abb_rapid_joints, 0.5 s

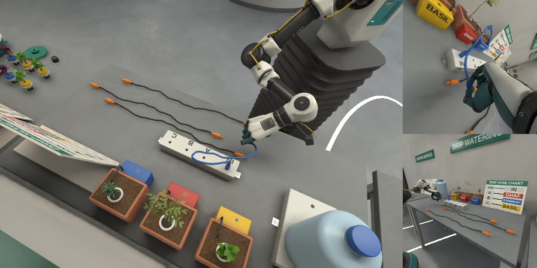R joints -10 40 111 -8 -107 80, 293 -522 69, -22 -18 -96, 18 -97 14, 4, tips 18 33 106, 19 59 108, 7 45 63, -10 43 56, -22 42 51. Torso joints 365. Base. Camera 597 -841 681, -51 22 -83, 27 96 9
MoveAbsJ [-10.1,39.9,111.0,-7.5,-106.5,79.7], vmax, fine, tool0;
g_MoveTo 4.3;
Set_thumb [17.9,33.1,106.2];
Set_index [19.1,59.5,107.8];
Set_middle [6.7,45.4,62.6];
Set_ring [-10.0,43.4,55.6];
Set_little [-21.7,41.9,50.7];
Set_torso [364.7];
Set_base [0.0,0.0,0.0];

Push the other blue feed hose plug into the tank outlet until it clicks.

MoveAbsJ [-7.4,36.4,109.5,-11.5,-105.8,81.4], vmax, fine, tool0;
g_MoveTo 0.0;
Set_thumb [18.0,39.1,103.0];
Set_index [19.3,52.2,103.7];
Set_middle [6.8,45.4,62.5];
Set_ring [-10.0,43.5,55.3];
Set_little [-21.2,41.9,51.0];
Set_base [0.1,0.1,0.0];
